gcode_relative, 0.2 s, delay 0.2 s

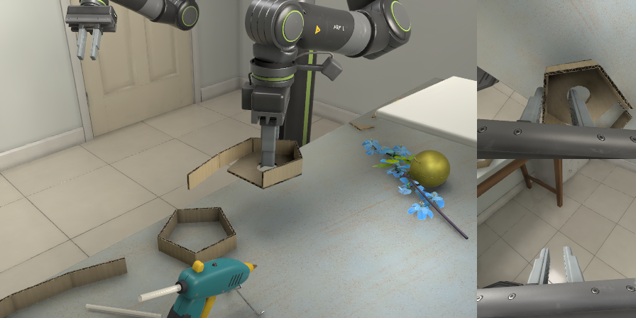R 460 -160 143, 52 48 -71, 68 -73 0, 20. L 465 432 98, 0 0 -100, 83 56 0, 35. Camera 966 861 445, -62 -62 -48, -71 71 0

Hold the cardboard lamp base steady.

T1 G91 G1 X0.0 Y3.0 Z-0.3
T2 G91 G1 X5.0 Y-19.6 Z0.8 A-0.1 B-0.2 C-8.2 S32.6
